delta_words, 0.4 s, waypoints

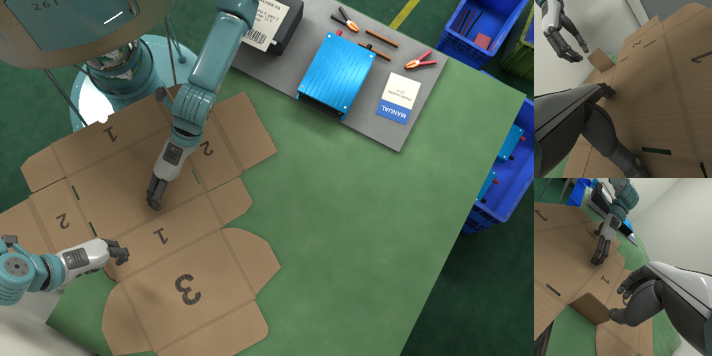R -318 1303 112, 13 99 -8, 89 -8 44, 31, tips 15 24 124, 21 70 125, 4 70 125. L -205 1412 315, 0 100 -3, 47 3 88, 96, tips 15 37 105, 21 -130 107, 4 -131 108. Base. Camera 1408, 0 98 21, 100 0 0

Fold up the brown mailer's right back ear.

R left 11 down 50 near 11 tipnear 3 ccw 2 tipleft 4t500500500i500500500m500500500 L right 2 down 15 away 4 tipaway 1t496493506i500500500m501511506 B500500500
